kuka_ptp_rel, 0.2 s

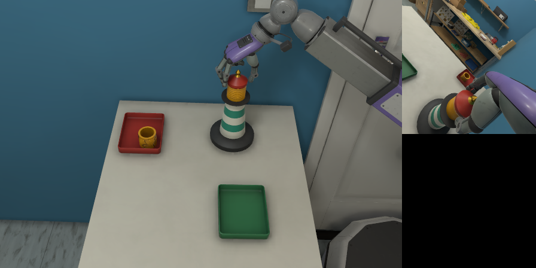R joints 33 117 195 19 -85 -30, 663 -318 230, -1 -1 -100, 100 0 -1, 62, tips 15 9 122, 24 85 123, 7 86 123, -9 32 78, -18 32 70. Torso joints 427. Camera 950 588 970, -14 -69 -71, -98 18 2

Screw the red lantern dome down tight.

PTP_REL {A1 1.42, A2 -0.87, A3 23.2, A4 7.53, A5 -6.14, A6 -14.33}
GRIP(54.4)
SET_index({index_x 0.0, index_y -1.5, index_z 0.1})
SET_middle({middle_x -0.2, middle_y -2.0, middle_z 0.0})
